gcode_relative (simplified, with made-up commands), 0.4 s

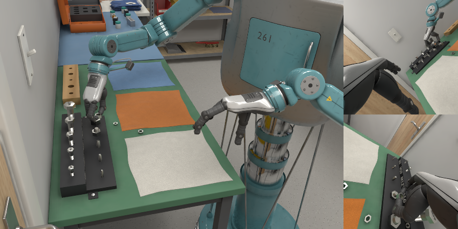R 463 -386 876, 0 0 -100, 91 42 0, 6, tips 18 32 106, 18 61 107, 6 45 65. L 407 10 983, 32 -27 -91, -69 59 -42, 96, tips 15 12 123, 21 -106 124, 4 -106 125. Base. Camera 971 323 1430, -66 -54 -53, -65 76 4

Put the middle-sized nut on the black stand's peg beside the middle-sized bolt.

T1 G91 G1 X30.0 Y32.4 Z-5.4 A0.3 B-0.4 C0.7 S0.0
